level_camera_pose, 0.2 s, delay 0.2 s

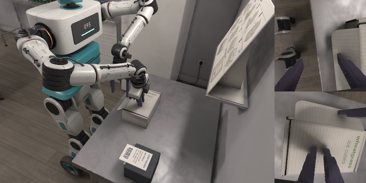R 52 647 692, 13 95 28, 36 -31 88, 17. L -61 679 802, 2 100 0, 92 -1 -38, 81. Base. Camera 741, 3 64 77, 100 -5 0
R513662423513595528536469588017 L485670451502600500592499462081 B500500500

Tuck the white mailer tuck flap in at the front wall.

R515658422512595529536469588018 L493654447514599495591485462081
